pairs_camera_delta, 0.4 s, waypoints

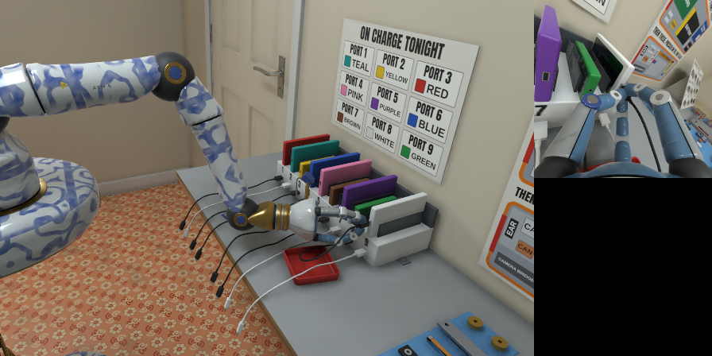R 197 97 861, 100 7 -7, -9 47 -88, 1, tips 0 -1 145, 11 5 147, -12 5 147. Base. Camera 1367, 4 -88 -47

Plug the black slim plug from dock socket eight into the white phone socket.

position x=+6 y=-2 z=+3 rotation rx=+0.0 ry=-0.1 rz=+0.0 grip=+4 thumb thumb_x=+0 thumb_y=+11 thumb_z=-7 index index_x=-21 index_y=-10 index_z=-14 middle middle_x=+22 middle_y=-11 middle_z=-14 | base forward=+0 left=+0 turn_left=+0.0
